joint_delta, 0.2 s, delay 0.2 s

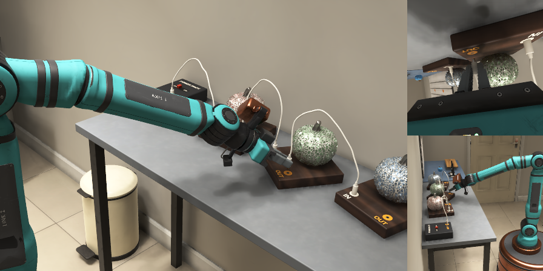R joints 23 -4 120 -58 15 65, 686 -315 921, 67 -52 -54, 61 79 -1, 12. Camera -341 -902 1624, 67 57 -48, 66 -75 3

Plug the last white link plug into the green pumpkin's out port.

R500505515433491570489
